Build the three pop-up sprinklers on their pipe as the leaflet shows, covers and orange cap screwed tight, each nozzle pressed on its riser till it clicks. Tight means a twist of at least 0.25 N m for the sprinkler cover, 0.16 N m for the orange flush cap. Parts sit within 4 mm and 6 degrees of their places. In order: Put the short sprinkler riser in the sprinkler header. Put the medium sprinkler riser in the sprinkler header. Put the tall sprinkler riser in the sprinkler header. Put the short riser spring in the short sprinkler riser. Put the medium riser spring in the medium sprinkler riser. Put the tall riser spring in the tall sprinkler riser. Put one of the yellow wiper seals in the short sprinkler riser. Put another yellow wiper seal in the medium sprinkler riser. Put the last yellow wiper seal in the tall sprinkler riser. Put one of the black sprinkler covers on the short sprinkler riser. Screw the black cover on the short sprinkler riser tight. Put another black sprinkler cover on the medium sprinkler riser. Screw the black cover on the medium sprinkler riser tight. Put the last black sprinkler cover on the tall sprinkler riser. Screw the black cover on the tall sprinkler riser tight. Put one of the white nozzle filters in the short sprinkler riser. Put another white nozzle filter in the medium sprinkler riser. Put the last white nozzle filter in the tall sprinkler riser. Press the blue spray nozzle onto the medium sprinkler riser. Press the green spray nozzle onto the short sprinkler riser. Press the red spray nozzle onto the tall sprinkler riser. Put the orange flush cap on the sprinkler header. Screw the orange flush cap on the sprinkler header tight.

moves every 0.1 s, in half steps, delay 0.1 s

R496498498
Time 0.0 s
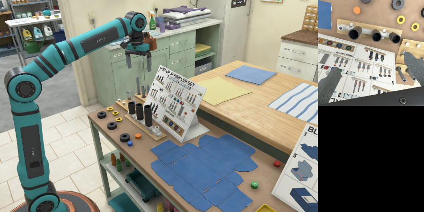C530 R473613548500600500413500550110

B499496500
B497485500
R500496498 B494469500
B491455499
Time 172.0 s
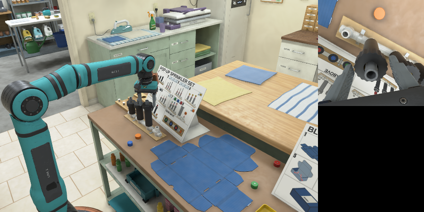C530 R481657534500600500401500511062

R500498498500374500500
R498498498500374500500
R500498498500376500500
R498496498500376500500
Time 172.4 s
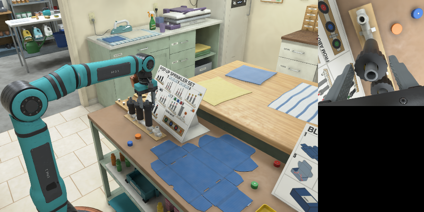C530 R481657534501600500421500438062

R498496498500376500500
R498496500500392500500
R498498500498430500500
hold
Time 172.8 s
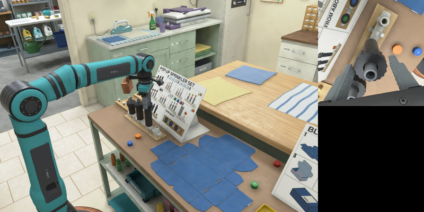C530 R481657534501600501485501401062

hold
hold
R498496498500502500478
hold
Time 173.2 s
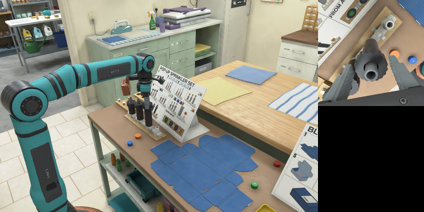C530 R481657534500600500498500400062

R500498498
hold
R500498498500502500500
R500498498500536500500
R498498498502580500500
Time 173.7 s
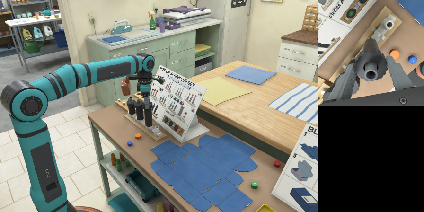C530 R481657534500600500498500400053

R498498498502616500500
R498498498502628500500
R500498498502630500500
R500498498502630500500
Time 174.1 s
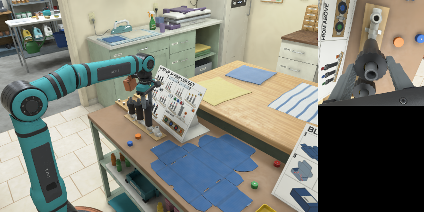C530 R481657534500600500443500418053

R500498498502630500500
R498498498502630500500
R498498498500630500500
R498498498500630500500
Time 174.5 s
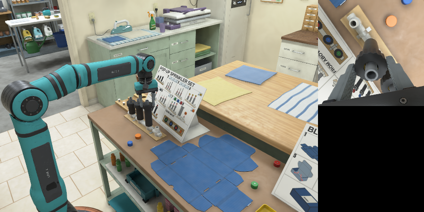C530 R481657534500600500401500484053

R498498498500630500500
R498498498500630500500
R498498498500630500500
R498498498500630500500
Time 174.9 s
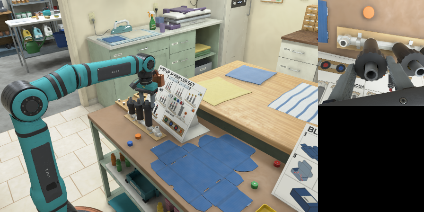C530 R481657534500600500420500560053

R498498498500630500500
R498498498500630500500
R498498498500630500500
R498498498500630500500
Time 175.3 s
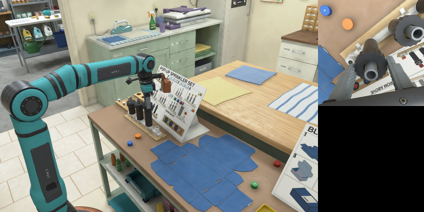C530 R481658534500600500488500599053

R498498498500628500500
R498498498500628500500
R498498498500630500500
R498498498500630500500
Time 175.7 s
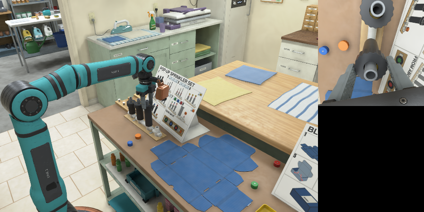C530 R481658534500600500563500578053

R498498498500630500500
R498498498500626500500
R498498500500594500500
R498498500500550500500
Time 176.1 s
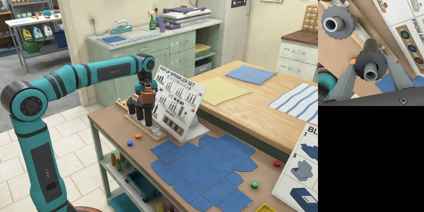C530 R481658534500600500600500509053

hold
hold
hold
R498498498500500500510
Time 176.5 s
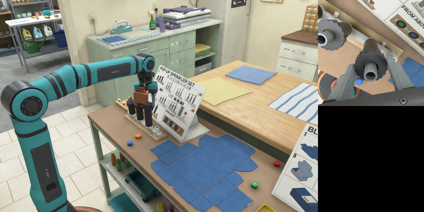C530 R481658534500600500599500487053

hold
hold
hold
R500496500500484500500
R500498500500442500500
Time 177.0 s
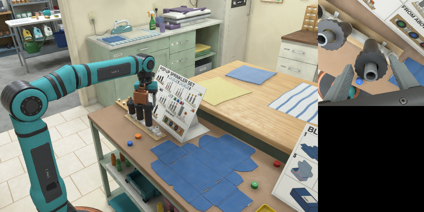C530 R481658534500600500599500487063

R498498500500402500500
R498498498500376500500
R498496498500372500500
R498498498500370500500
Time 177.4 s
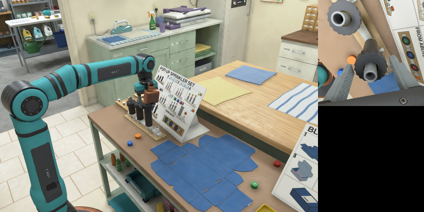C530 R481658534500600500590500544063

R498498498500370500500
R498498498502370500500
R498496498502370500500
R498498498502370500500
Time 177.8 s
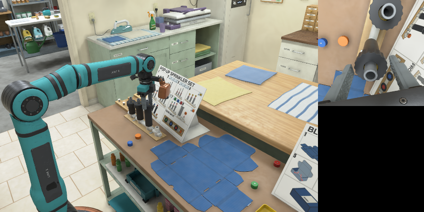C530 R481658534500600500540501592063

R498498498500370498500
R498498498500370498500
R498498500500372500500
R498498500500372500500
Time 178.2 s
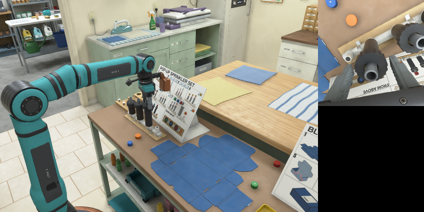C530 R481658534500600500453500588063

R500498500500370500500
R498496498502370500500
R498496496500370500500
R498498498500372500500
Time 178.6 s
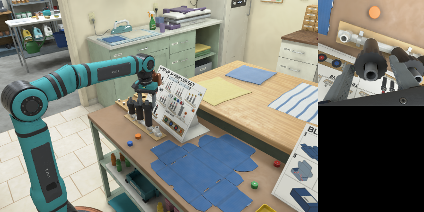C530 R481658534500600500404500527063

R500498498500370500500
R500498500500370502500
R500498498500370502500
R498498500500370500500
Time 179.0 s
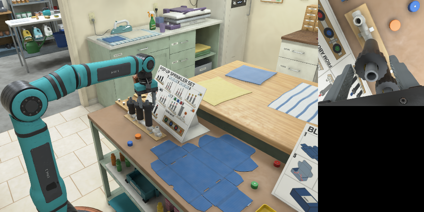C530 R481658534500600500414500449063

R498498498500370500500
R498498498500370500500
R498498498500388500500
R498498500500430500500
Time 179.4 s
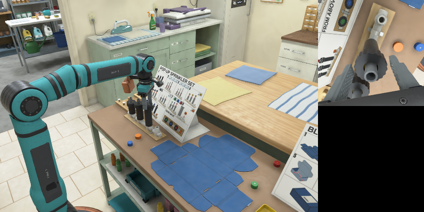C530 R481658534500600500477500403063

R498496500500470500500
hold
R498498498
hold
hold
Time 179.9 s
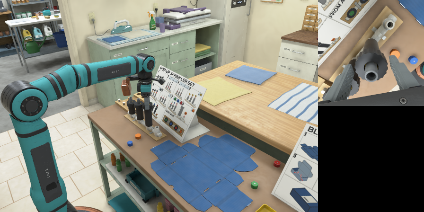C530 R481658534500600500498500400063

R498498498500500500477
hold
hold
hold
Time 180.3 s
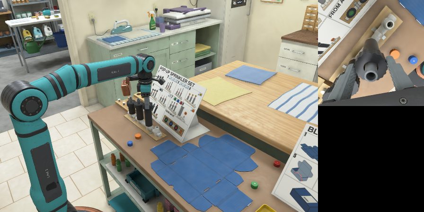C530 R481658534500600500498500400053

R500498498500504500500
R500498498500536500500
R500498498500580500500
R500498498500614500500
R498498498500628500500
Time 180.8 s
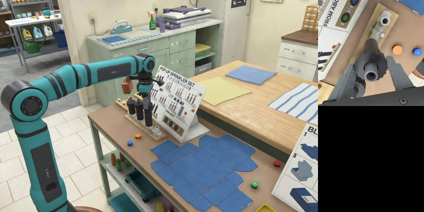C530 R481658534500600500470500405053

R498498498500630500500
R498498498500632500500
R498498498500630500500
R498498498500630500500
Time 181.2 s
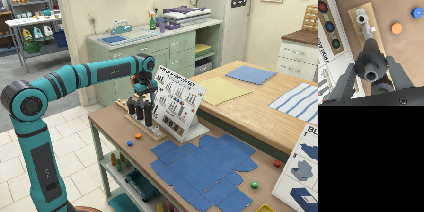C530 R481658534500600500411500455053

R498498498500630500500
R498498498500630500500
R498498498500630500500
R498498498500630500500
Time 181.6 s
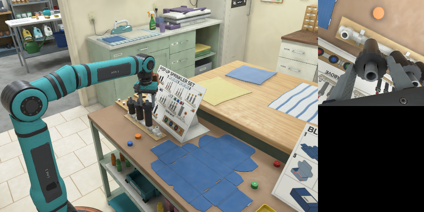C530 R481658534500600500406500534053

R498498498500630500500
R498498498500630500500
R498498498500630500500
R498498498500630500500
